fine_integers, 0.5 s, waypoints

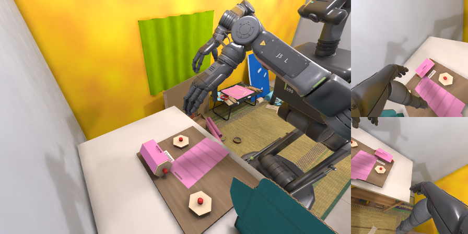R 427 -267 265, 0 0 -100, 100 0 0, 96, tips 15 -12 123, 21 106 124, 4 106 125, -13 107 122, -28 104 102. L 602 50 283, 0 0 -100, -100 0 0, 96, tips 33 2 125, 22 -112 122, 4 -110 125, -13 -108 121, -28 -104 102. Base. Camera 820 456 576, -22 -77 -60, -95 32 -6
42721,-26735,26488,-22186,-22195,8,9600,1493,-1204,12306,2111,10566,12424,395,10633,12532,-1255,10669,12162,-2815,10436,10223,60242,4985,28298,22226,-22200,-33,9600,3297,224,12537,2154,-11196,12168,395,-10989,12494,-1272,-10806,12111,-2823,-10424,10229,0,0,0

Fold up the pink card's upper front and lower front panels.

42734,-26746,26479,-22180,-22190,26,9600,1492,-1200,12307,2112,10562,12425,393,10631,12533,-1256,10666,12164,-2816,10434,10224,60256,4978,28293,22225,-22201,-11,3140,6158,-9939,7653,2692,-14165,9977,483,-15247,10287,-1750,-14233,10043,-3893,-12141,8701,12,19,2
